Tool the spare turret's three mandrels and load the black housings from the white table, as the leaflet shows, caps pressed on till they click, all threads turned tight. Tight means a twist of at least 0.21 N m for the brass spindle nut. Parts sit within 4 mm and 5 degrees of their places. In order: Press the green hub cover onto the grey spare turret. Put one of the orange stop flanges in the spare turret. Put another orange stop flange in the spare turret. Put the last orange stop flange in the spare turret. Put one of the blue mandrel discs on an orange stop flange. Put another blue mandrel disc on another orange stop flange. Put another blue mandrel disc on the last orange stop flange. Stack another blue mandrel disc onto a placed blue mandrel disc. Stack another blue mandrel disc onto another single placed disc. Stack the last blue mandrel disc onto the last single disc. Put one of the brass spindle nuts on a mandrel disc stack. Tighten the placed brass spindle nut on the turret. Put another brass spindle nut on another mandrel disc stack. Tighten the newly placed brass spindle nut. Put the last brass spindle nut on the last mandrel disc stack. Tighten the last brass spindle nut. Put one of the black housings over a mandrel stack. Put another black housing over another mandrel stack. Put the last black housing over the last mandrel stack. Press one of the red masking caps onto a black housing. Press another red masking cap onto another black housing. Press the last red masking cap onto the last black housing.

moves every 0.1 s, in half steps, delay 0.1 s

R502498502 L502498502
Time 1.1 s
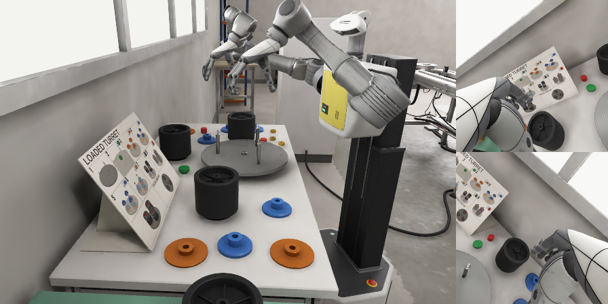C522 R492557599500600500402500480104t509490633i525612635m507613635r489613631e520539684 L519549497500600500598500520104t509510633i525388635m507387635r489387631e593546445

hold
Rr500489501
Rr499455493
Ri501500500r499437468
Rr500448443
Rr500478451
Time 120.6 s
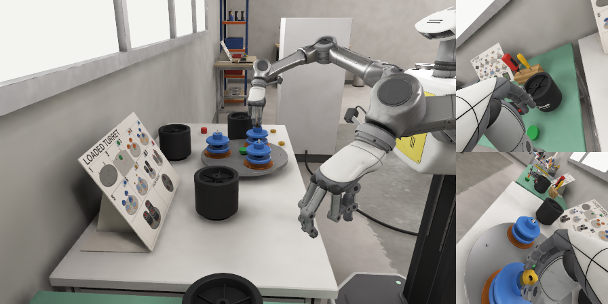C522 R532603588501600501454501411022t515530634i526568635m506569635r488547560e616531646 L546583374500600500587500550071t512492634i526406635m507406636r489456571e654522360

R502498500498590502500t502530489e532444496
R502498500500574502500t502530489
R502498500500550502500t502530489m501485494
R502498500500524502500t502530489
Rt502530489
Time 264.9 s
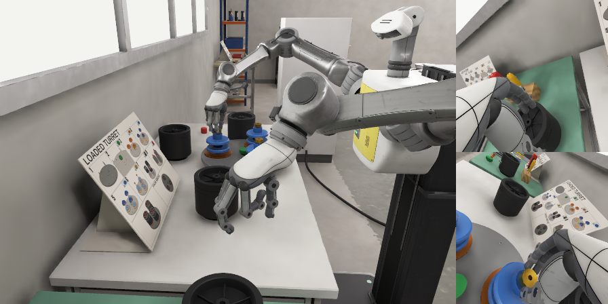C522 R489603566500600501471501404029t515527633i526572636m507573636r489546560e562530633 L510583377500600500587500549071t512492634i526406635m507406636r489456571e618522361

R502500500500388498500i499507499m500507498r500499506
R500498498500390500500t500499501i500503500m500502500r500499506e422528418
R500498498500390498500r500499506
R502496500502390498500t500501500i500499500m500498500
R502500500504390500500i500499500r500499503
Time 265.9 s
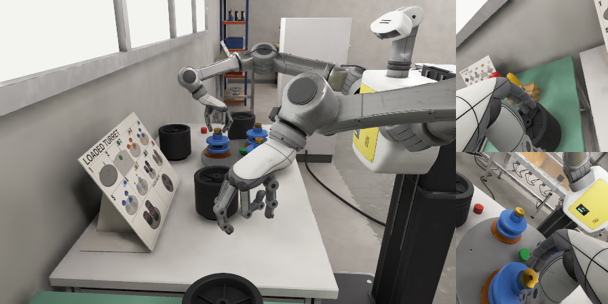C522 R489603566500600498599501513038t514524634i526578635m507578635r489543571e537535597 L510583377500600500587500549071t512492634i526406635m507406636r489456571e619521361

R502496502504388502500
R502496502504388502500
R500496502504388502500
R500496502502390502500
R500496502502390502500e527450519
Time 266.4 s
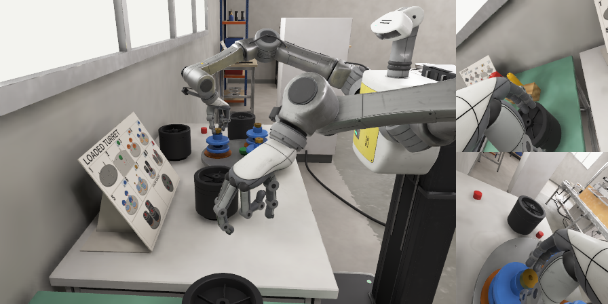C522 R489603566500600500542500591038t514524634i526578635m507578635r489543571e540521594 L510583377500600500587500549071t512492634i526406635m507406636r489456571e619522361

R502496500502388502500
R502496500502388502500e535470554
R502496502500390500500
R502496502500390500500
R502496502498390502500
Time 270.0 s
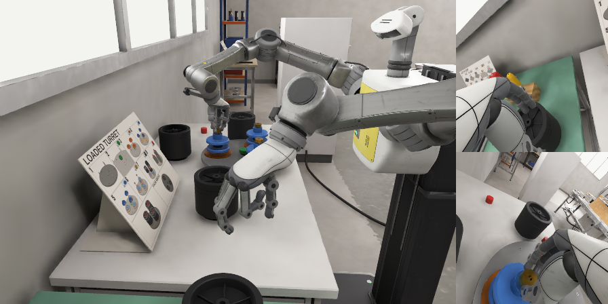C522 R489603566499600501565500576024t515529634i526569635m506570635r489546561e538527592 L510583377500600500587500549071t512492634i526406635m507406636r489456571e618521361

R502500502498614500500t500513497
R502500502498614500500t499513497
R502500504498612500500t499513497
R502500504498612502500t499513496e515522559
R502500502498612502500t499513496
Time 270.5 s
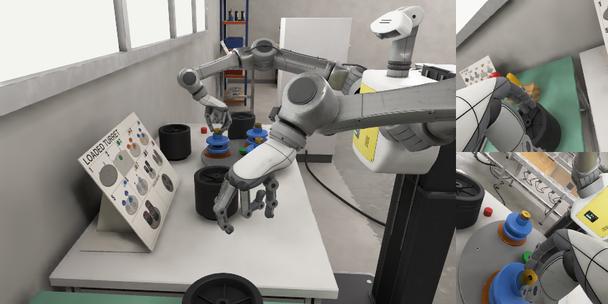C522 R489603566500600501599500485024t515529634i526569635m506570635r489546560e538535601 L510583377500600500587500549071t512492634i526406635m507406636r489456571e619521361

R502500502498614502500t499513496m501494498
R502500504496614502500t499516496i498491497m500493498
R502498504496614502500t499518495i498490497m500492497
R502498504496612502500t499519494i498489496
R502498502496614502500t499519494
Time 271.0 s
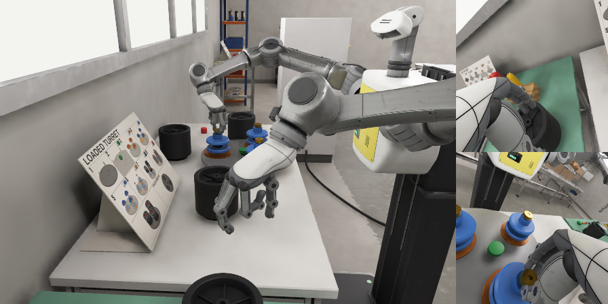C522 R489603566501600502540502408024t515530634i526569635m506570634r489546560e552532623 L510583377500600500587500549071t512492634i526406635m507406636r489456571e619521361

R502498502498614504500t499519494
R502498502498610504500t499521494m500492497
R502498502496592504500t499522494i498489497m500491497
R502498502496568502500t499522494i498488497
R502498502498538502500t499522494
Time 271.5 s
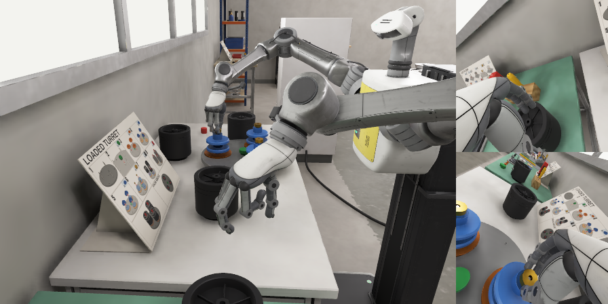C522 R489603566500600501452501412023t515530634i526569635m507570634r489546560e567521633 L511583377500600500587500549071t512492634i526406635m507406636r489456571e618522361

Rt499520494i498489497
Rt498519494i498490496m500492497
Rt498517495i498491497m500493498
Rt498512497i499493498m500495498
R502498502500494500500t499504499i500498499m500498499
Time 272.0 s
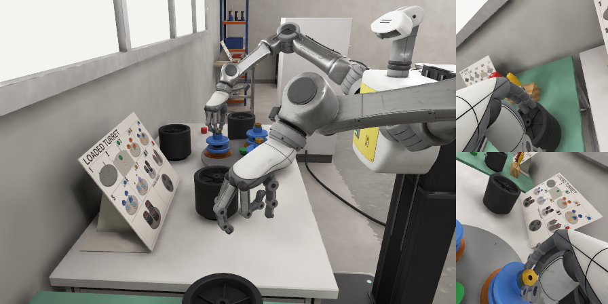C522 R489603566500600500443500418024t515530634i526569635m507570635r489546560e567520633 L510583377500600500587500549071t512492634i526406635m507406636r489456571e618522361

R502498502500486500500t500499500i500500501m500500499
R502498502500468500500i499500500m500501500
R502500502500450500500i499500500
R502500504500422500500t500499500i500501499m500501500e455548482
R502500504500398500500t500498500i500502500m500503500
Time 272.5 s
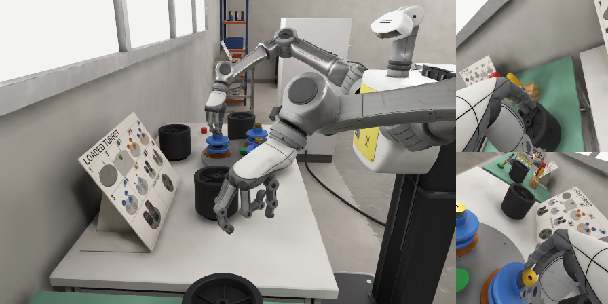C522 R489603566500600501477501403028t515528634i526572636m507572635r489546560e563527632 L510583377500600500587500549071t512492634i526406635m507406636r489456571e618521361

R502500502500388500500i500502500
R502500500500386498500m500502500
R502498500502384498500m500500499
R502500500502386498500m500499500r500499502e427522398
R502498500504386498500i500501500r500498505
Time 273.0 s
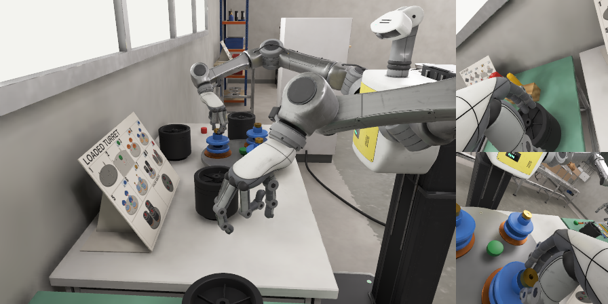C522 R489603567499600499571500430032t514526634i526574636m507575634r489546561e545536615 L510583377500600500587500549071t512492634i526406635m507406636r489456571e618521361

R502498498504386500500m500500501r500499505
R502498500504386500500r500499504
R502498500504386500500r500499503
R502496502504386500500r500499504e481470431
R502498502504384500500r500500504
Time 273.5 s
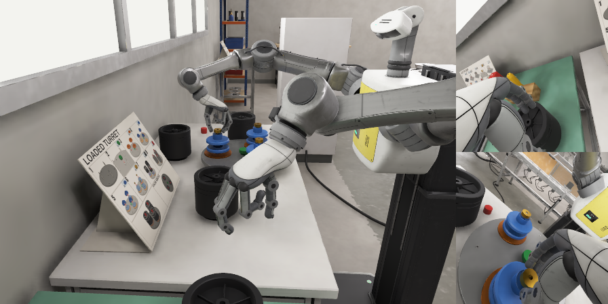C522 R489603567500600498597501525033t514526634i526575636m507575635r489543568e537533596 L510583377500600500587500549071t512492634i526406635m507406636r489456571e619521361

R502496502504384500500r500500503
R502496502504386502500
R500496502504386502500r500500501
R500498502502384502500e524446509
R502496500502386502500
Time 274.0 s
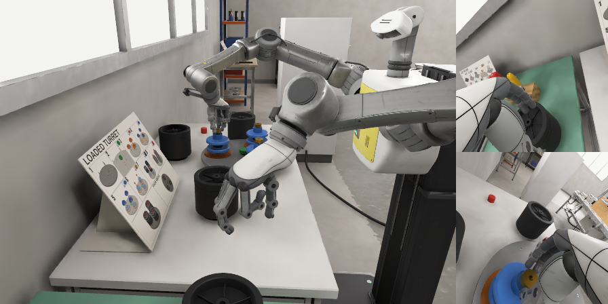C522 R489603567500600499528500596033t514526634i526575636m507575635r489544571e541521594 L510583377500600500587500549071t512492634i526406635m507406636r489456571e619521361

R504496500502386502500
R502496502500386502500
R502498502500384502500
R502496500500384502500e552482577
R504496500500386500500
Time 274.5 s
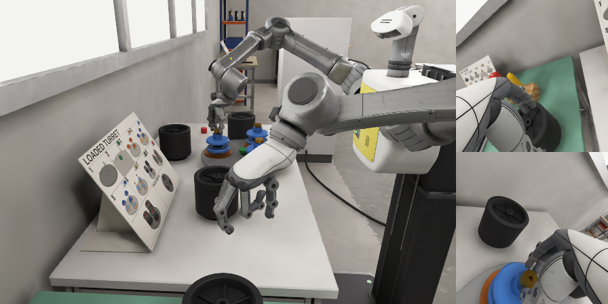C522 R489603566500600501431500573033t514526634i526575636m507575635r489544571e552512610 L510583377500600500587500549071t512492634i526406635m507406636r489456571e618521361

R504496502498386500500t500501500
R504498502498388502500e560520589
R504498502496408502500
R504498502496432502500
R502498502496464502500
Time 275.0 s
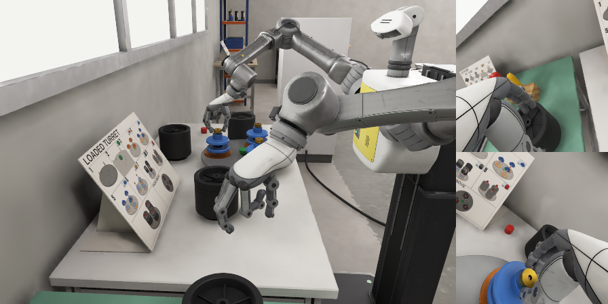C522 R489603566501600502400501494032t515526634i526575636m507575635r489544571e565516629 L510583377500600500587500549071t512492634i526406635m507406636r489456571e618521361

hold
R502498500498498500500
hold
hold
R502498502498506502500t500502500i500497500m500498500
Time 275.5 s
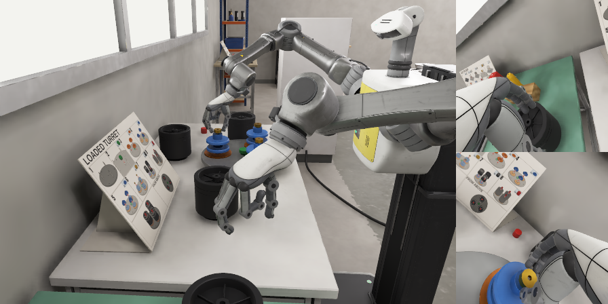C522 R489603566500600501401500489032t515526634i526575636m507575635r489544571e566517630 L510583377500600500587500549071t512492634i526406635m507406636r489456571e618522361

R502498502498512502500t501505500i500494500m500495500
R502498500500512500500t500502500m500495500
R502500500500510500500t500504499i500498499m500499499
R502500500500512500500t501514497i499494498m500496498r500500498
R502498500500518500500t502524493i498490497m500492497r500500497
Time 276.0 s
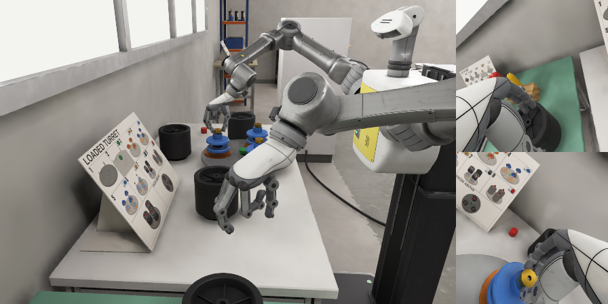C522 R489603566500600500400500499026t515528634i526570635m507571635r489544571e565516629 L510583377500600500587500549071t512492634i526406635m507406636r489456571e618522361

R502498500500532500500t503528491i498488496m499490496r500500497
R500498500500550500500t502526491r500500497e472480457
R500498500500578500500t502525492i498487496m500489496r500500497
R500498500502602500500t502524493m500490497r500500497
R498498500502612500500t502523493i498488497m500491497r500500497
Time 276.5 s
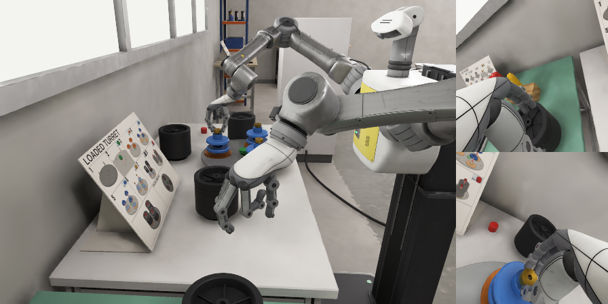C522 R489603566500600499414501552023t515530634i526569635m507569634r489544566e557512617 L511583377500600500587500549071t512492634i526406635m507406636r489456571e618522361

R500498500502614500500t502522493i498490497m500492497r500501497e439502403
R500498502502614500500t501520494i499491498m500493498r500501497
R500498502502614500500t501519495i499492498m500494498
R500498502502614500500t501517495i499493498m500495498r500501498
R500498504500614500500t501516496
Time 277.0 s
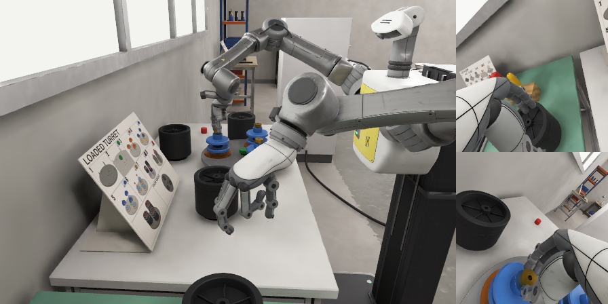C522 R489603566499600500500500600024t515529634i526569635m506570635r489545561e544517597 L510583377500600500587500549071t512492634i526406635m507406636r489456571e618522361

R500500504500614498500t500514496i499494498m500495498r500501499
R500500504500612500500t500514496r499501499e469552470
R500500504500612500500t500514496
R502498504500614500500t500514496i498493498
R502500504498614500500t500516496i498492498m500493498
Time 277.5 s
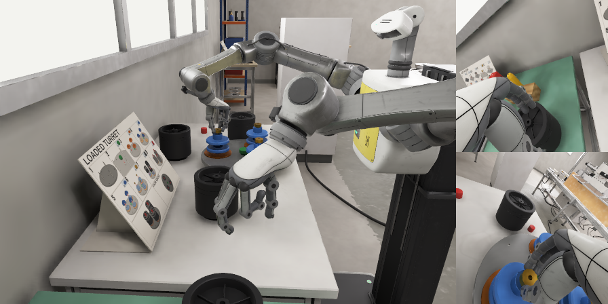C522 R489603566500600501585500552024t515530634i526570635m507570635r488546560e537530593 L510583377500600500587500549071t512492634i526406635m507406636r489456571e618521361

R502500504498612500500t500517496
R502498504498612502500t500517495e508534546
R504500504498614502500t500516495
R504500504498616500500t500515496m500493497
R504500504498616500500t500514496
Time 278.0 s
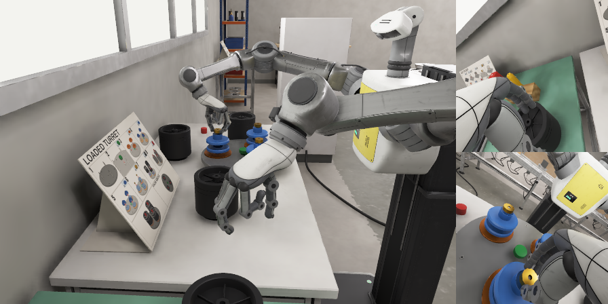C522 R489603566500600501589501455024t515530634i526570636m507570635r488546560e540537607 L510583377500600500587500549071t512492634i526406635m507406636r489456571e619521361

R502498504498614502500t500514496i499492498m500494498e554488589
R502498504498614502500t500514496
R504498504496614502500t500515496
R502500504496614502500t500515496
R502498502498614502500t500515496e573460562
